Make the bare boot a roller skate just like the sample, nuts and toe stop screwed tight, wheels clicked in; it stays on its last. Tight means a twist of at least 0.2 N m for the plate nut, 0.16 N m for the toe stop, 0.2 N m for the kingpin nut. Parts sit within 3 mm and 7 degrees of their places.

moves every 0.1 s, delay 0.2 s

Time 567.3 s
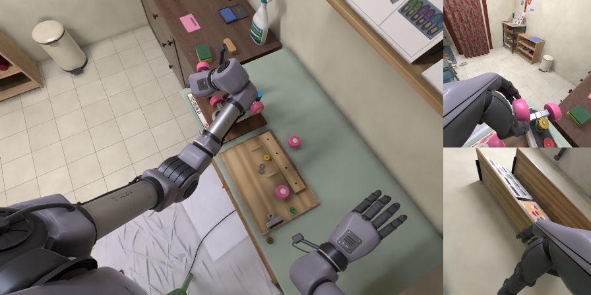C568 R593641264581544538517420557096t515488623i526605624m505606625r484606622l460602603e516645155 L482660380505579561597483514044t515483624i523425625m505424625r488457555l472460551e472633282 E533569

hold
L501499499
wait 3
L501508499
L501516498499500500500
L502525497499499500500i500510499
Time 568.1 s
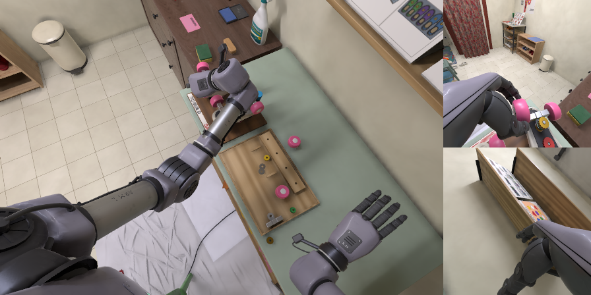C568 R593641264581544538517420557096t515488623i526605624m505606625r484606622l460602603e516645155 L483660379505579561597483514044t515483624i523425625m505424625r488457555l472460551e472633281 E533569

L502529498499499499500
L502526498499499499500
L500519499499499500500
L500511501
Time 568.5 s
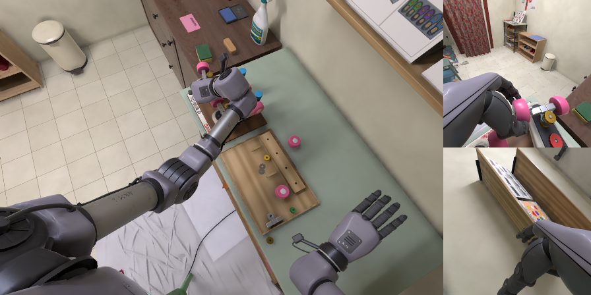C568 R593641264581544538517420557096t515488623i526605624m505606625r484606622l460602603e516645155 L483671378505580560597482516044t515483624i523424625m505424625r488457555l472460551e472634281 E533569

L500505504
L499502506
L499500506
L499500506
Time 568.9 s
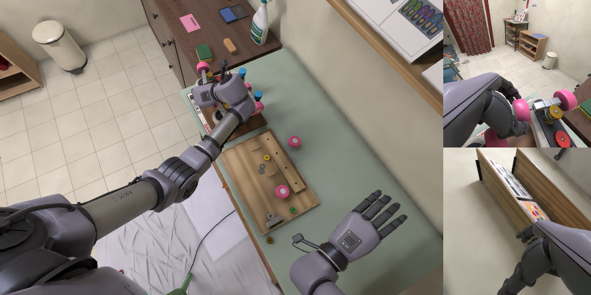C568 R593641264581544538517420557096t515488623i526605624m505606625r484606622l460602603e516645155 L483676379504580559597483516044t515483624i523424625m505424625r488457555l472460551e472633283 E533569

L499501506
L499501504
hold
hold
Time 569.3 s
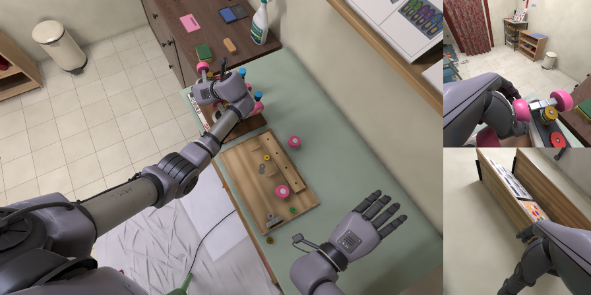C568 R593641264581544538517420557096t515488623i526605624m505606625r484606622l460602603e516645155 L483676382504580559597483516044t515483624i523425625m505424625r488457555l472460551e472631285 E533569

Lt501484497i500508499m500509498
Lt500494499i500503499m500503499
Lt500501500i500499500m500499500
hold
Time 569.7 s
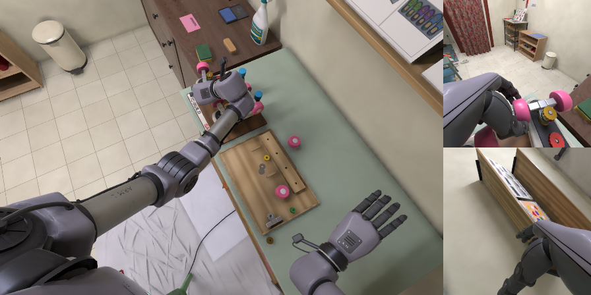C568 R593641264581544538517420557096t515488623i526605624m505606625r484606622l460602603e516645155 L483676382505580559597483516044t514483624i523424625m505424625r488457555l472460551e472631284 E533569

Li500499500m500499500
Lt501500500i500499500m500499500
Lt500502500i500497500m500497500
Lt500505500i500495500m500495500r500501503l500501502
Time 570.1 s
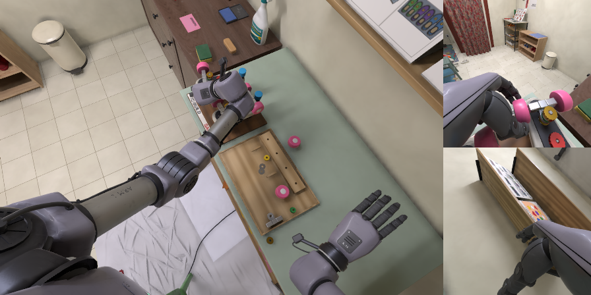C568 R593641264581544538517420557096t515488623i526605624m505606625r484606622l460602603e516645155 L483676382505580559597483516048t514485624i523423625m505422625r488457555l472460551e472631284 E533569

Lt500504500m500497500r500501505l500501504
Lt501502500r500501505l500501504
Lr500501505l500501505
L500499500t500499500r500501505l500501504
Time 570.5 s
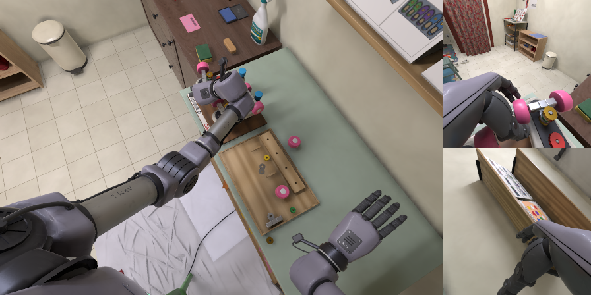C568 R593641264581544538517420557096t515488623i526605624m505606625r484606622l460602603e516645155 L483676382505580559597483516056t515489624i524418625m505418625r488458560l473461554e472631285 E533569

L500498500r500501504l500501504
L500494499r500501503
L500489497
L499484495
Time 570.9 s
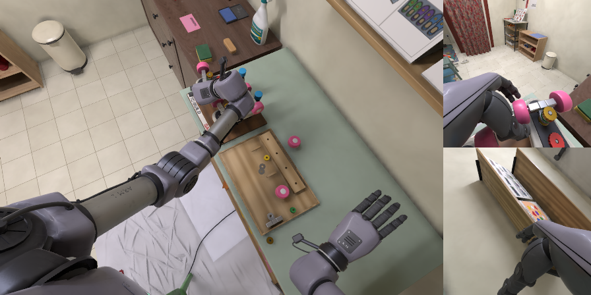C568 R593641264581544538517420557096t515488623i526605624m505606625r484606622l460602603e516645155 L483675382505580559597483516055t515488624i524418625m505418625r489460565l473462559e472632284 E533569

L499481495
L500483496
L500488497
L500494499
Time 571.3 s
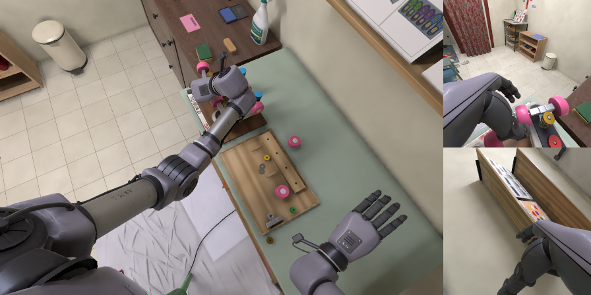C568 R593641264581544538517420557096t515488623i526605624m505606625r484606622l460602603e516645155 L483668380505580559597482516055t515488624i524418625m505418625r489460566l473462560e472633282 E533569

hold
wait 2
Lt500506501i501492499m500496500r500500501
Lt500522499i503475495m500482498r500499513l500501506
Lt500538491i504462488m500467492r499475541l499492529
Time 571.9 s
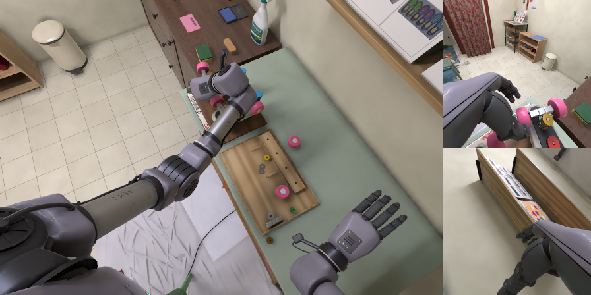C568 R593641264581544538517420557096t515488623i526605624m505606625r484606622l460602603e516645155 L483666379505580559597483516056t515488624i524418625m505418625r489460566l473462560e472633282 E533569

Lt501540483i504460480m500461485r494429543l492457544
Lt501528484i503474484m500467483r492412521l483416518
Li502487490r494438498l484424496
Lt500504495m500491493r497470488
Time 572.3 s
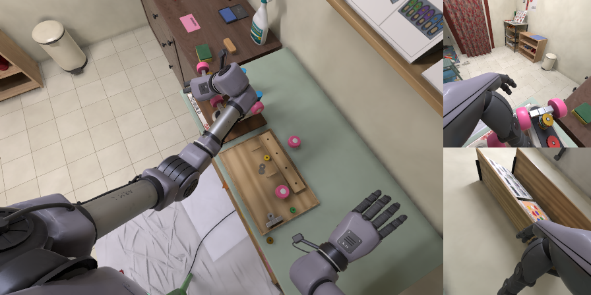C568 R593641264581544538517420557096t515488623i526605624m505606625r484606622l460602603e516645155 L483666379505580559597483516096t515530615i528375610m505381615r486417615l469440601e472633282 E533569

Lt500502498r499489493
L500500500500501500500t500499501i500501502m500502502r500498500l500499499
L500499501499503500500t500497502i499505504m500504504r500503504
L499499502498506501500i499505505m500504504
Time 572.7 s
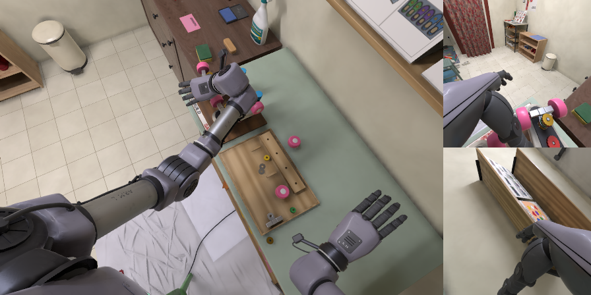C568 R593641264581544538517420557096t515488623i526605624m505606625r484606622l460602603e516645155 L483666379505580559597483516096t515537607i529368604m505367605r481368603l456380588e472633282 E533569

L499499504496511502500i500502501m500501500
L499499506494515502500t499494505i500504503m500502501
L498498508493519502500t500499501i500501501m500500501
L498497510492522503500t500495503i500503502m500502501
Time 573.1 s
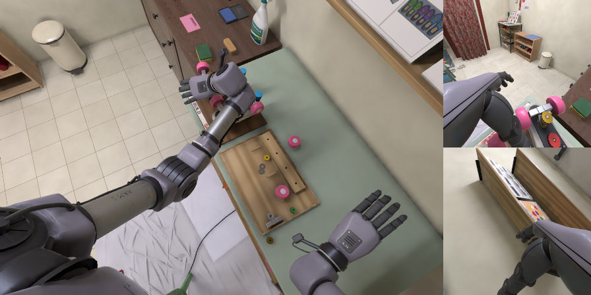C568 R593641264581544538517420557096t515488623i526605624m505606625r484606622l460602603e516645155 L483666380510583554599485504096t515534609i528372608m505371609r482372607l456379587e470634282 E533569

L498497510492523504500t500502498i500499500m500501501
L498497510492524505500t500502498
L499497510492525505500i500499500
L499498510493524505500
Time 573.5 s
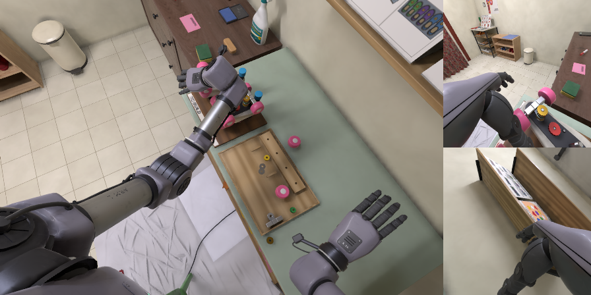C568 R593641264581544538517420557096t515488623i526605624m505606625r484606622l460602603e516645155 L482665384521590538596489473096t515531611i528374610m505373610r482372607l456379587e465634285 E533569

L500498510494524506500
L500497510494524507500
L500497510495524508500
L500498509497524509500
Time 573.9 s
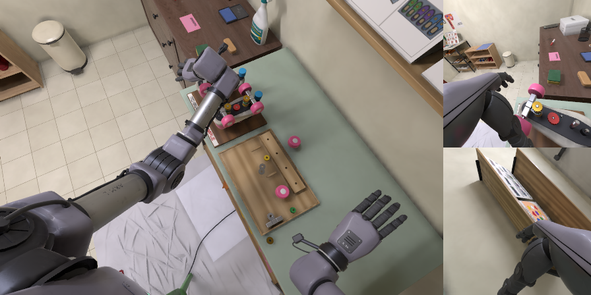C568 R593641264581544538517420557096t515488623i526605624m505606625r484606622l460602603e516645155 L482665387524595519580492441096t515533610i528373610m505373611r482372607l456379587e462633289 E533569

L500499509497525509500
L500498509498523509500
L500497509499523509500
L501499507499522509500
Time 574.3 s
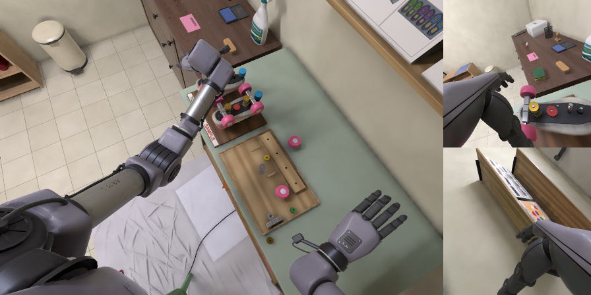C568 R593641264581544538517420557096t515488623i526605624m505606625r484606622l460602603e516645155 L482664391515599506554497416096t515533610i528373610m505373611r482372607l456379587e460631292 E533569

L501499506499519507500
L500498506499515506500
L500499504499511504500
L501500502500507502500
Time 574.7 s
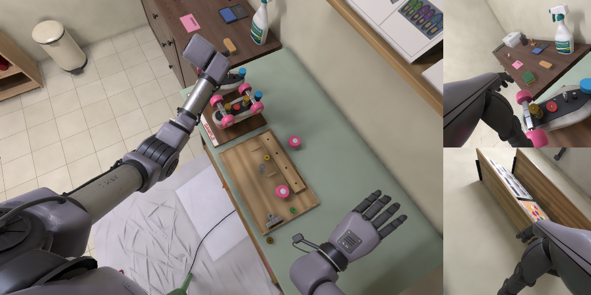C568 R593641264581544538517420557096t515488623i526605624m505606625r484606622l460602603e516645155 L482663394504600501525500403096t515533610i528373610m505373611r482372607l456379587e459629295 E533569

L500500501500504501500
hold
L500500500
hold
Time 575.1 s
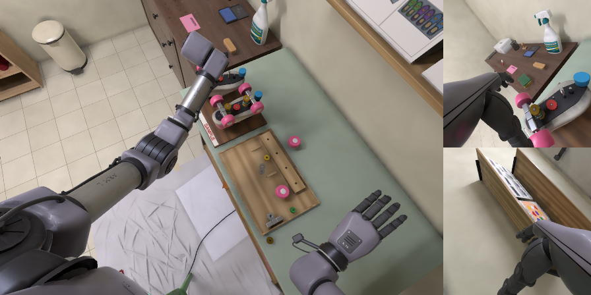C568 R593641264581544538517420557096t515488623i526605624m505606625r484606622l460602603e516645155 L481663395500600500516500401096t515533610i528373610m505373611r482372607l456379587e458629296 E533569

hold
hold
L500507501t500497503i499505504m500503503r501505503l501504504
L499514501t500496505m500504504r501505504l501504505
L499518501i500502501m500502502
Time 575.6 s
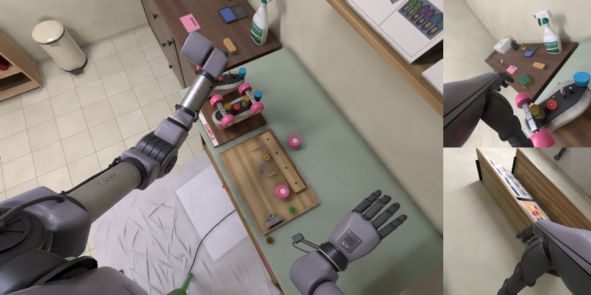C568 R593641264581544538517420557096t515488623i526605624m505606625r484606622l460602603e516645155 L481664395500600500516500401096t515533610i528374611m505373611r482373608l456380588e458629295 E533569

L498520501t500495503i500504502m500502501
L499518501t500500501i500501500m500501501
L500514501t500498501i500502502m500501501
L500507500501501500500t500494503i500503502m500502501
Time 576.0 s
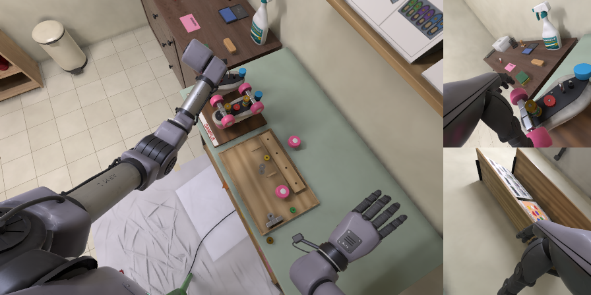C568 R593641264581544538517420557096t515488623i526605624m505606625r484606622l460602603e516645155 L481672396500600499516499401096t515528615i528379614m505377614r482377611l457383592e458630295 E533569

Lt500501499i500499500m500501500
L500500500t500502499
Lt500503499
hold
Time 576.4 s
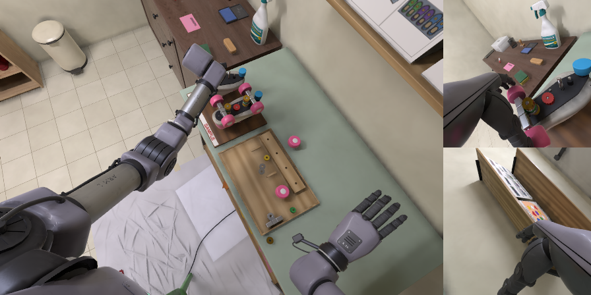C568 R593641264581544538517420557096t515488623i526605624m505606625r484606622l460602603e516645155 L481674396500600500515500401096t515528615i528379615m505378615r482377611l457383592e458630294 E533569

Lt500498502i500504503m500502502r500503502l501502502
Lt500493503i499507505m500505505r501507505l501506505
Lt500490504i499510507m500508507r501510507l502508507
Lt500501499i499511507m500510507r501511507l502510507
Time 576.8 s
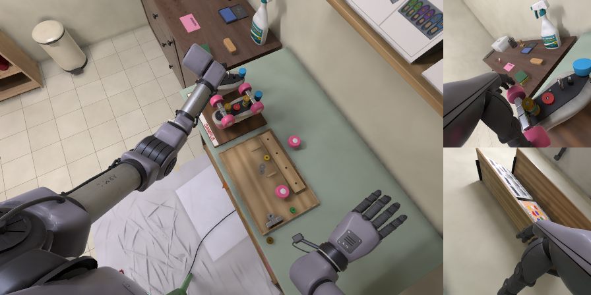C568 R593641264581544538517420557096t515488623i526605624m505606625r484606622l460602603e516645155 L481674396500600500515500401096t515528616i527382617m505380617r483380614l458386594e458630294 E533569

Lt500503499i499507504m500506504r501505503l501505503
Lt500503499i500504502m500501500r501505503l501504503
Lt500496502i500506502m500502499r500504502l501503503
Li500505501m500501499
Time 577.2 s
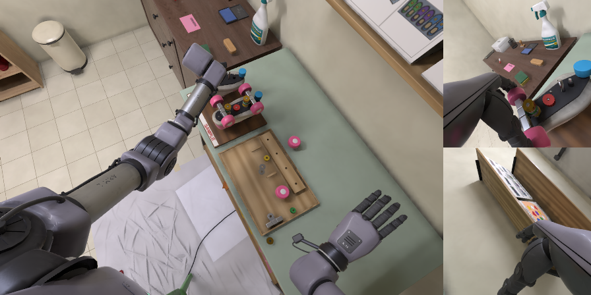C568 R593641264581544538517420557096t515488623i526605624m505606625r484606622l460602603e516645155 L481673396500600501515501401096t515528616i527389622m505387623r483390620l459394600e458630295 E533569

hold
Li500505501
Li500505501
Li500504501
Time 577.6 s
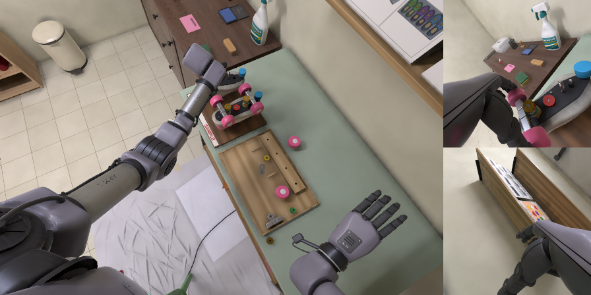C568 R593641264581544538517420557096t515488623i526605624m505606625r484606622l460602603e516645155 L481673396500600501515501401096t515525617i526390622m505388622r484393622l460398603e458630294 E533569

Li500504501
Li500504501
Li500504501
Li500504501
Li500504501
Lt499499501i500504501
Li500504501
Lt499498501i500504501
Li500504501
Li500504501
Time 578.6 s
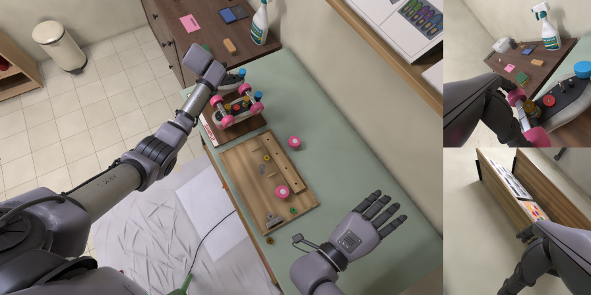C568 R593641264581544538517420557096t515488623i526605624m505606625r484606622l460602603e516645155 L481673397500600501515501401096t515526617i526390622m505388622r484393622l460398603e458630294 E533569

Li500504501
Li500504501
Li500504501
Li500504501
Li500504501
Lt500499500i500504501
Li500504501
Li500504501
Li500504501
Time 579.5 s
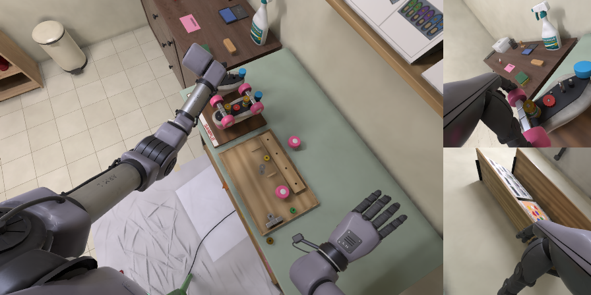C568 R593641264581544538517420557096t515488623i526605624m505606625r484606622l460602603e516645155 L481673397500600501515501401096t515525617i526390622m505388622r484393622l460398603e458630294 E533569

Li500504501
Li500504501
Li500504501
Li500504501
Li500504501
Li500504501
Li500504501
Li500504501
Li500504501
Li500504501
Li500504501
Li500504501
Li500504501
Li500504501
Li500504501
Li500504501
Li500504501
Li500504501
Li500504501
Li500504501
Li500504501
Li500504501
Li500504501
Li500504501
Li500504501
Li500504501
Li500504501
Li500504501
Li500504501
Li500504501
Lt501498501i500504501
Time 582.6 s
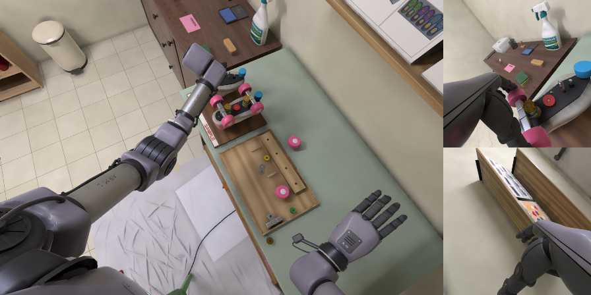C568 R593641264581544538517420557096t515488623i526605624m505606625r484606622l460602603e516645155 L481673396500600501515501401096t515525617i526390622m505388622r484393622l460398603e458630294 E533569

Li500504501
Li500504501
Lt500498501i500504501
Li500504501
Li500504501
Lt499498501i500504501
Li500504501
Li500504501
Li500504501
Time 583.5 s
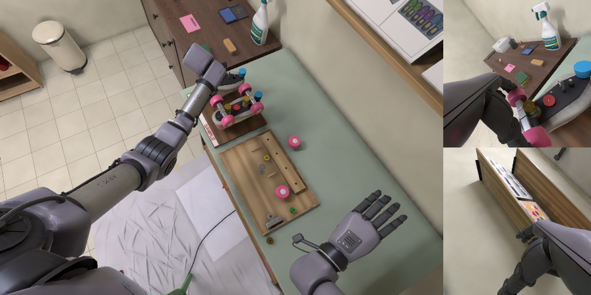C568 R593641264581544538517420557096t515488623i526605624m505606625r484606622l460602603e516645155 L481673396500600501515501401096t515525617i526390622m505388622r484393622l460398603e458630294 E533569

Li500504501
Li500504501
Li500504501
Li500504501
Li500504501
Li500504501
Li500504501
Li500504501
Li500504501
Li500504501
Li500504501
Li500504501
Li500504501
Li500504501
Li500504501
Li500504501
Li500504501
Li500504501
Li500504501
Li500504501
Li500504501
Li500504501
Li500504501
Li500504501
Li500504501
Li500504501
Li500504501
Li500504501
Li500504501
Li500504501
Li500504501
Li500504501
Li500504501
Li500504501
Li500504501
Li500504501
Li500504501
Li500504501
Li500504501
Li500504501
Li500504501
Li500504501
Li500504501
Li500504501
Li500504501
Li500504501
Li500504501
Li500504501
Li500504501
Li500504501
Li500504501
Li500504501
Li500504501
Li500504501
Li500504501
Li500504501
Li500504501
Lt500499501i500502501
L499505496t500500501i500500501
L499506495t500501500i500499500m500499500r500499500
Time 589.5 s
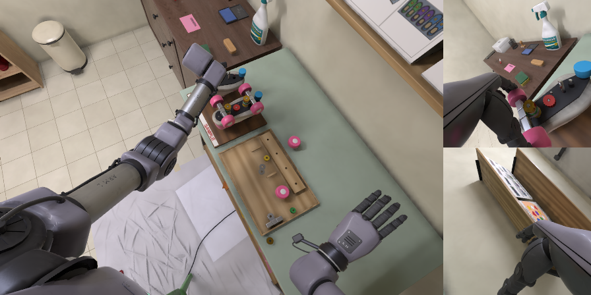C568 R593641264581544538517420557096t515488623i526605624m505606625r484606622l460602603e516645155 L481673396500600501515501401096t515526617i526390623m505388622r484393622l460398603e458630294 E533569

Lt500502499m500499499r500499499l500499499
Li500501500m500499499r500498499l500498499
Lt500503498i500501500m500499499r500498499l499498498
Lt500504495i500499499m500497498r500496498l499497498
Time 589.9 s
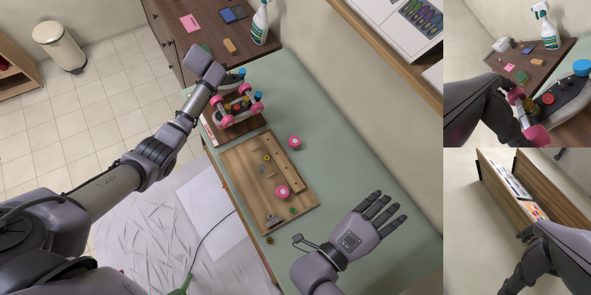C568 R593641264581544538517420557096t515488623i526605624m505606625r484606622l460602603e516645155 L481674396500600501515501401096t515527617i527386621m505387621r484392621l460397602e457631294 E533569

L500502498t500501499i499506503m500502502r500501501l500502501
Lt500495502i499506503m500504503r500502501
Lt499500500i499506503m500504503
Lt500497501i499509503m500500499r500503501l500499500
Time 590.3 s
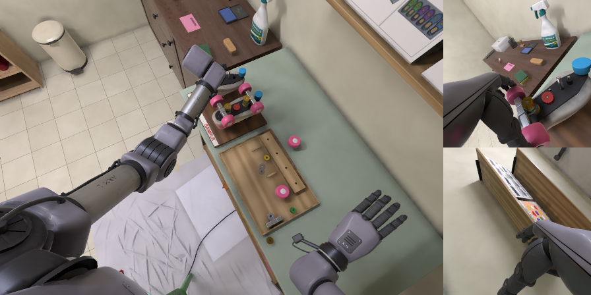C568 R593641264581544538517420557096t515488623i526605624m505606625r484606622l460602603e516645155 L481674396500600501515501401096t515525617i527385620m505386621r484391621l460399604e457631294 E533569

Lt500491504i499512505m500502500
Lt500481506i499517506m500505500
Lt500473508i498522507m500508502r500501500
Lm500508501
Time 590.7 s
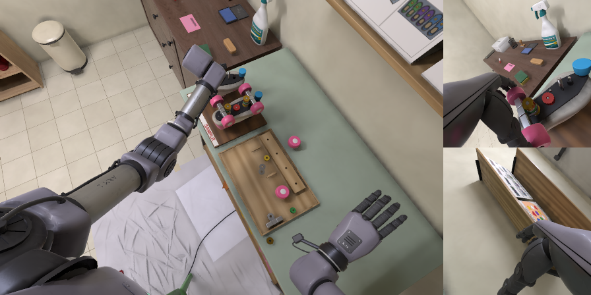C568 R593641264581544538517420557096t515488623i526605624m505606625r484606622l460602603e516645155 L481674396500600501515501401096t515522619i527387621m505387621r484394622l460398603e457631294 E533569

Lt500472505i498526507m500512503r500503500l500502501
Lr500504500l501503502
Lt501472505i498525507
Lt501474505i498526508m500513503
Li498527508
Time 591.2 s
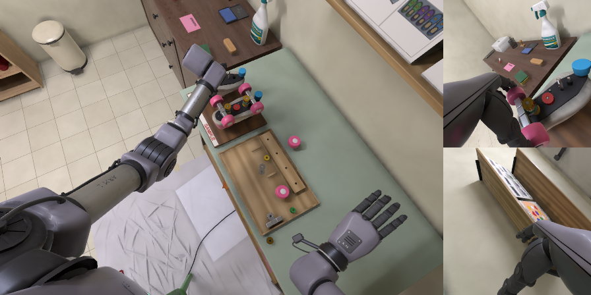C568 R593641264581544538517420557096t515488623i526605624m505606625r484606622l460602603e516645155 L481674395500600500515500401096t515519620i527386621m505387622r484398622l461401605e457631294 E533569

Lt501475505
Li498527508
Li498527508
Lt501475505i498526508m500512502
Li498525507
Lt501476505
Lt501478504i498524507
Lt501478504i498523507m500511502
Lt501480504i498522507m500510502
Lt501483504i498521507
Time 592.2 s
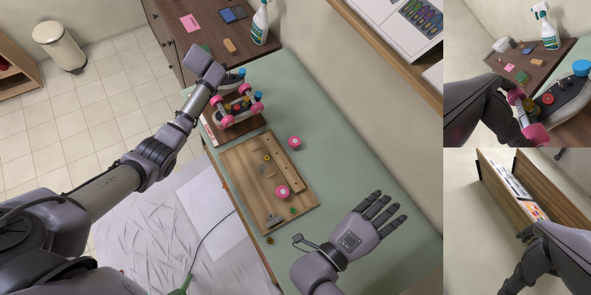C568 R593641264581544538517420557096t515488623i526605624m505606625r484606622l460602603e516645155 L481673395501600501515501401096t515520620i527387621m505388623r484398622l461401605e457631294 E533569

Lt501485503
Lt501486503i498520507m500509502
L499505498499499501500t501488503
L499504498499498501500t501487503
L499504498499496500500t501482504i498523507m499511502
L499504497499494500500i498523507
L499504496499493500500t503481504i498524507
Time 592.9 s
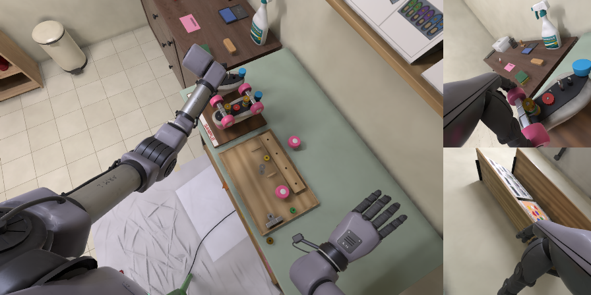C568 R593641264581544538517420557096t515488623i526605624m505606625r484606622l460602603e516645155 L481673395500600501516501401096t515520619i527387621m505388623r484398622l461401605e458630294 E533569

L499504495499492501500t503480504i498526507m499512502
L500503495499491501500t503480504i498527508m499513502
L500503496500491500500t502479504i497529508m499514502
L500503496500491500500t502479504i497530508m499515502
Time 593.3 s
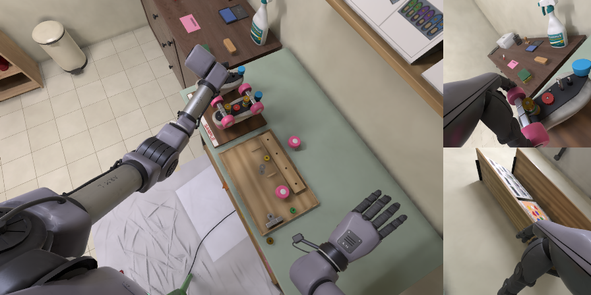C568 R593641264581544538517420557096t515488623i526605624m505606625r484606622l460602603e516645155 L481673395500600501526501403096t515519620i527386621m505387623r484398622l461401605e460630294 E533569

L500503496499492500500i497528508m499514502
L501503496499493500500m499514502
L500503497499495500500m499514502
L500503497499497500500i497528508m499515502
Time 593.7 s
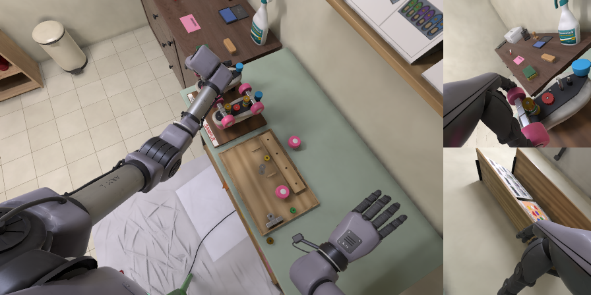C568 R593641264581544538517420557096t515488623i526605624m505606625r484606622l460602603e516645155 L481673394500600501536501407096t515519620i527386621m505387623r484398622l461401605e461629294 E533569

Li497529508m499515502
Lm499515502
Li497530508m499515502
Lm499515502
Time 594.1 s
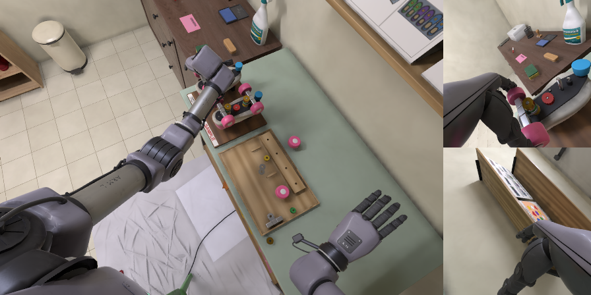C568 R593641264581544538517420557096t515488623i526605624m505606625r484606622l460602603e516645155 L481673393500600501539501408096t515519620i527386621m505387623r484398622l461401605e462629293 E533569

L500501499500500500500i497529508m499515502
Lt501480504m499515502
Li497530508m499515502
Lm499515502
L500500499500500500500m499515502
Lm499515502
Lt500480504i497531508m499515502
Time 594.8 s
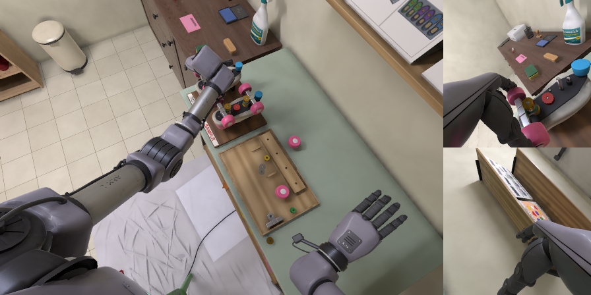C568 R593641264581544538517420557096t515488623i526605624m505606625r484606622l460602603e516645155 L481673393500600502539501408096t516519620i527387621m505387623r484398622l461401605e462630293 E533569

Lt499480504i497531508
Lt499484503i498524507m499512502
L500502500499499500500t500494502i499509504m500504501
L500503499t500501500i500499500m500499500
L500502499499499500500r500499500l500499500
Lt501500499i500499499m500499499r500498500
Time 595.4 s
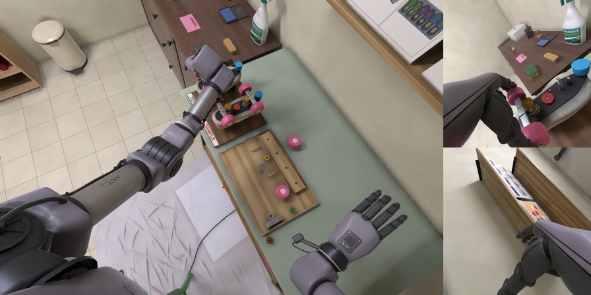C568 R593641264581544538517420557096t515488623i526605624m505606625r484606622l460602603e516645155 L481673393500600501540501408096t516520620i527386621m505386623r484398622l461401605e462629294 E533569

Lt501500499r500498500l500498499
Lt501502498i500496498m500498498r500497500l499497498
L500502499t500506497i501492494m500494495r499492498l498492495
Lt500510495i501495493m500492493r499489495l497489493
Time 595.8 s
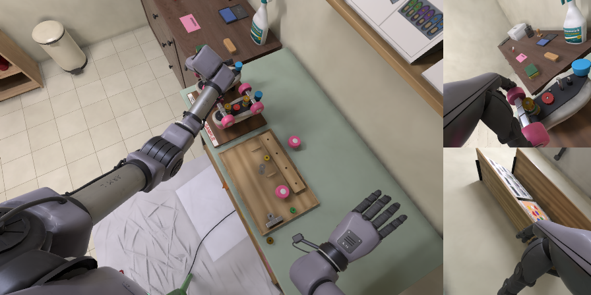C568 R593641264581544538517420557096t515488623i526605624m505606625r484606622l460602603e516645155 L481673393500600501540501408096t516522618i527384620m505385621r484396622l461401605e462629294 E533569

Lt499506498i501494492m500495496r499488493l496484488
Lt499503498i500498496l497488491
Li500499499r499493495
Li500502502m500501500
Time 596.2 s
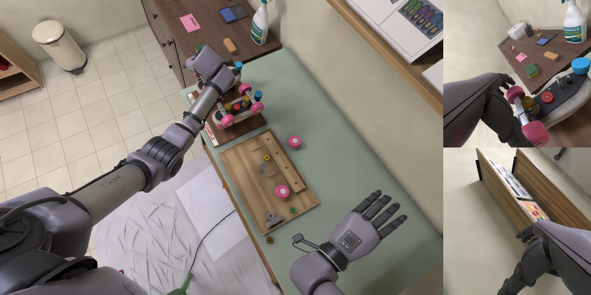C568 R593641264581544538517420557096t515488623i526605624m505606625r484606622l460602603e516645155 L481674393500600500540500408096t516529615i528377612m505378616r483383615l458387596e462629294 E533569

Li500502502
L500499500
L500495500i500501501
L500491500t499504498
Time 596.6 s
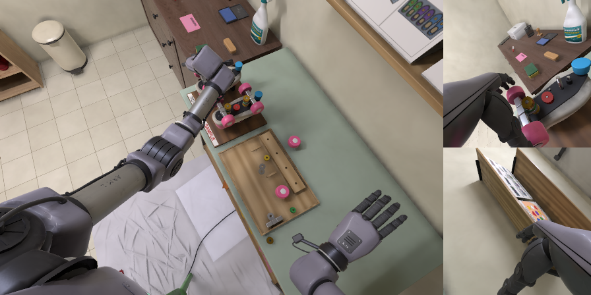C568 R593641264581544538517420557096t515488623i526605624m505606625r484606622l460602603e516645155 L481674393500600500540500408096t516525617i528379614m505379616r482379612l457385593e462629294 E533569

L500485500
L500482500
L500484500
L500489500
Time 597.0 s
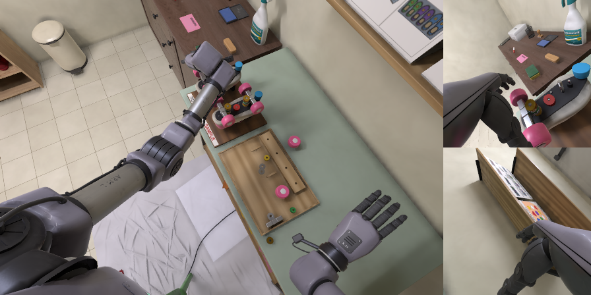C568 R593641264581544538517420557096t515488623i526605624m505606625r484606622l460602603e516645155 L481668393500600500540500409096t515528616i528380615m505379616r482379612l457385593e462629294 E533569

L500494500
hold
hold
hold
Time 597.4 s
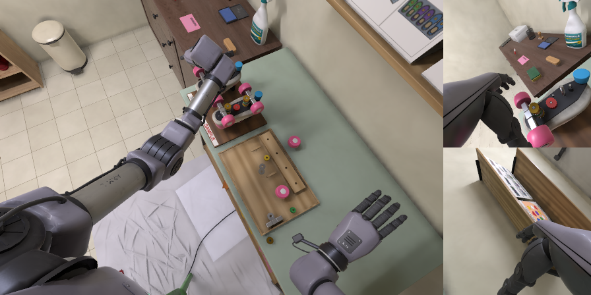C568 R593641264581544538517420557096t515488623i526605624m505606625r484606622l460602603e516645155 L481665393500600500540500408096t515528616i528380615m505379616r482379612l457385593e462628294 E533569

Lt500499500
Lt500497502i499504503m500517503r501507502l500501501
Lt500492505i499509507m500551496r503537505l504518511
Lt500489505i499513508m500567476r506572483l512555509
Lt500489505i499512507m500556457r505568459l515573481
Lr503540452l511556458
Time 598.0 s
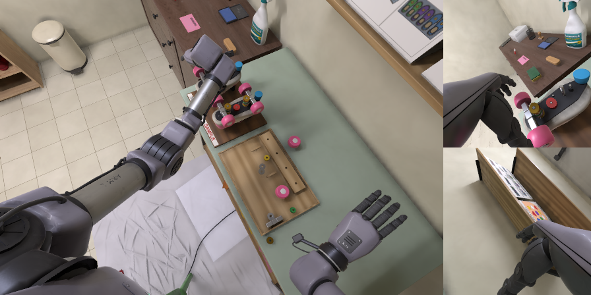C568 R593641264581544538517420557096t515488623i526605624m505606625r484606622l460602603e516645155 L481665393500600500540500409096t515520620i527387621m505428611r486420616l462407605e462628295 E533569

Ll504523461
Lm500502494r500502489
Lr500501496l500501494
Ll500500496
